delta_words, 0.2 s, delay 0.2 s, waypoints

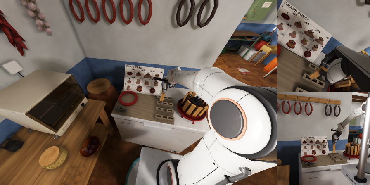R 224 572 571, 0 100 1, 27 -1 96, 8, tips 21 51 176, 33 81 178, 9 81 178, -14 60 80, -31 59 72. Base. Head 12 46. Camera 1637, 0 72 69, 100 0 0

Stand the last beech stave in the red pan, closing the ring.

R right 33 up 28 near 7 cw 14 close 8t502520493i498489496m499490496r500500500l501499501 B500500500 E500500
